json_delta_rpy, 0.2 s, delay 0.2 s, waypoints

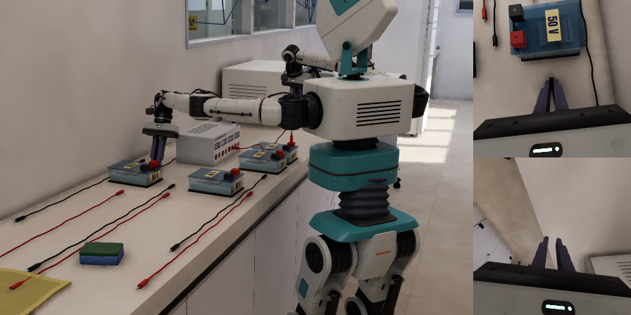R 631 -176 1086, 13 -35 -93, 93 36 0, 20. L 530 521 936, -25 27 -93, 73 68 0, 10. Base. Camera -1414 1146 1538, 86 -43 -27, -44 -90 1

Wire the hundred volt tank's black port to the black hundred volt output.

{"right": {"position": {"x": -0.3, "y": 0.0, "z": -0.2}}, "left": {"position": {"x": -5.0, "y": -13.6, "z": 48.3}, "rotation": {"roll": -0.1, "pitch": 0.0, "yaw": -0.8}, "grip": 0.00}}
